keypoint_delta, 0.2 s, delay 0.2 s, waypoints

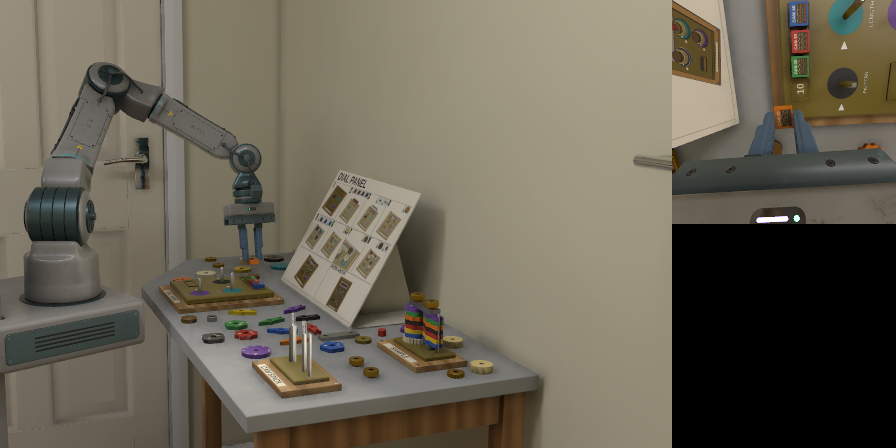R -190 438 2025, 9 98 -18, -91 0 -41, 21. Base. Camera 513, 0 18 98, 100 -1 0

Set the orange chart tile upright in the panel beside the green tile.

R491513464480500488518500506 B500500500
